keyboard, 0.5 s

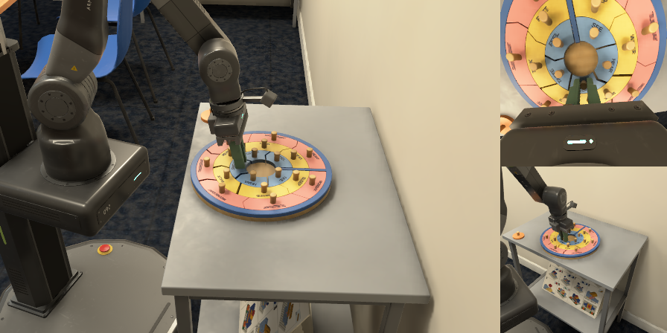R -9 644 915, 19 98 -3, -14 0 -99, 12. Camera 681, 1 59 81, 100 -2 0

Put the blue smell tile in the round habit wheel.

> f1 z13
